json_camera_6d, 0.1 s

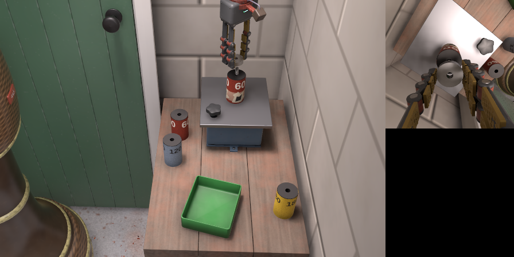R 123 -206 1218, 2 72 69, -80 43 -42, 42. Camera 976, -1 -72 -69
{"arm": {"position": [0.123, -0.206, 1.218], "rotation": [0.594, 0.548, -0.590, -0.804, 0.425, -0.415], "gripper": 0.042}}

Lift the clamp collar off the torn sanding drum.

{"arm": {"position": [0.103, -0.214, 1.244], "rotation": [0.594, 0.548, -0.589, -0.804, 0.424, -0.417], "gripper": 0.031}}
